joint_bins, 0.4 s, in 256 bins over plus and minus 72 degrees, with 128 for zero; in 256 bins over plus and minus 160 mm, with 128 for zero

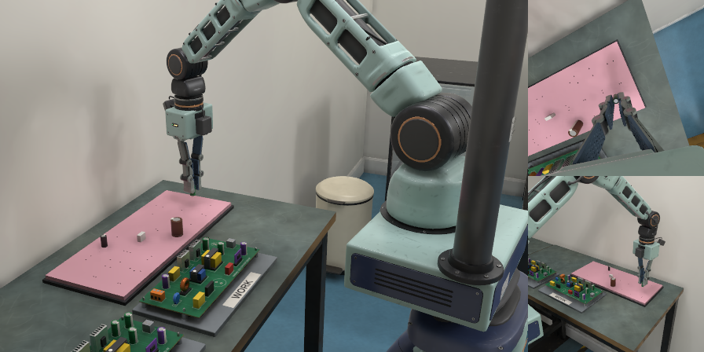R joints 8 46 -1 83 1 50 -8, 602 -90 61, 1 0 -100, -4 -100 0, 11. Torso joints 355. Base. Camera -236 931 630, 49 -78 -39, -85 -53 0

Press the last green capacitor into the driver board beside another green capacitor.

103 110 111 165 143 111 198 0 128 128 128 128
